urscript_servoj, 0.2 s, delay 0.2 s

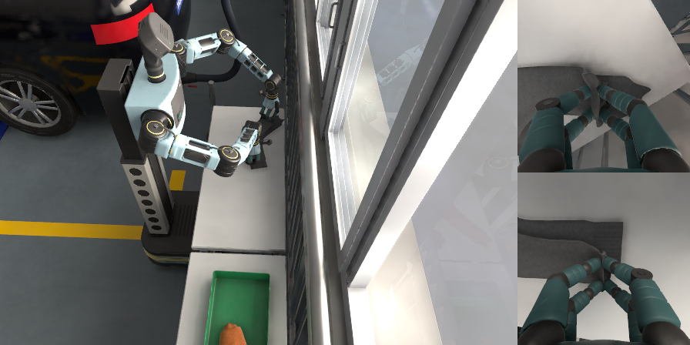R joints 70 9 -102 82 -108 69 -26, 419 32 43, 1 5 -100, 22 -97 -5, 0, tips 18 -10 130, 19 4 132, -19 6 132, -19 -9 130. L joints 80 52 -113 77 95 -59 -109, 497 331 44, -3 -6 -100, 69 72 -7, 1, tips 19 -2 130, 19 -20 130, -19 -17 130, -19 0 129. Torso joints 729. Base. Camera 459 -1157 1462, -1 62 -79, 100 3 2
servoj([1.2149, 0.1647, -1.7862, 1.4230, -1.8915, 1.2107, -0.4484]) # right
rq_move(255) # right
set_thumb([0.018, -0.010, 0.130]) # right
set_index([0.019, 0.004, 0.132]) # right
set_middle([-0.019, 0.006, 0.132]) # right
set_ring([-0.019, -0.009, 0.130]) # right
servoj([1.3933, 0.9005, -1.9659, 1.3443, 1.6560, -1.0270, -1.9099]) # left
rq_move(253) # left
set_thumb([0.019, -0.002, 0.130]) # left
set_index([0.019, -0.020, 0.130]) # left
set_middle([-0.019, -0.017, 0.130]) # left
set_ring([-0.019, 0.000, 0.129]) # left
set_torso([0.729])
set_base([0.000, 0.000, 0.0000])

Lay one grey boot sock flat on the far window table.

servoj([1.1906, 0.0680, -1.7888, 1.1939, -1.8549, 1.2143, -0.5771]) # right
rq_move(254) # right
set_thumb([0.018, 0.005, 0.123]) # right
set_index([0.019, -0.022, 0.116]) # right
set_middle([-0.019, -0.019, 0.116]) # right
set_ring([-0.019, 0.013, 0.118]) # right
servoj([1.4138, 0.8179, -2.0118, 1.3202, 1.5323, -0.9902, -1.7864]) # left
rq_move(255) # left
set_thumb([0.018, -0.015, 0.122]) # left
set_index([0.019, 0.002, 0.121]) # left
set_middle([-0.019, 0.004, 0.120]) # left
set_ring([-0.019, -0.019, 0.117]) # left
set_base([0.000, 0.000, -0.0001])
